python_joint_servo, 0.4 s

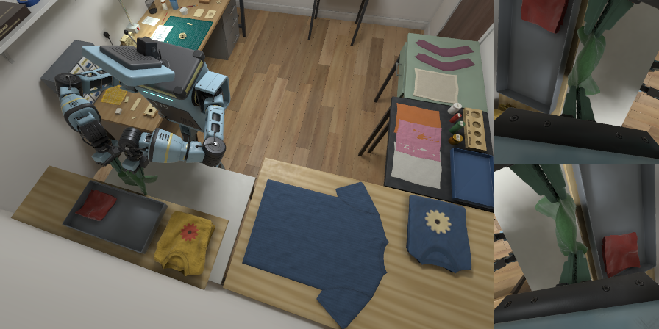R joints 132 9 -103 79 111 -74 -28, 510 32 443, 27 17 -95, 96 8 28, 4. L joints 108 33 -68 100 86 -101 -17, 496 138 443, 30 -10 -95, -95 -15 -29, 4. Torso joints 503. Base. Camera 686 805 1382, -39 -24 -89, -41 91 -7
right.servo_j([2.304, 0.153, -1.795, 1.376, 1.929, -1.293, -0.485])
right.gripper.move(0.004)
left.servo_j([1.886, 0.580, -1.193, 1.738, 1.499, -1.770, -0.301])
left.gripper.move(0.004)
torso.move(0.503)
base.move(0.000, 0.000, 0.000)

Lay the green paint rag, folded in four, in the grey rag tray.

right.servo_j([2.293, 0.148, -1.799, 1.354, 1.906, -1.275, -0.490])
right.gripper.move(0.006)
left.servo_j([1.882, 0.572, -1.199, 1.712, 1.471, -1.754, -0.326])
left.gripper.move(0.006)
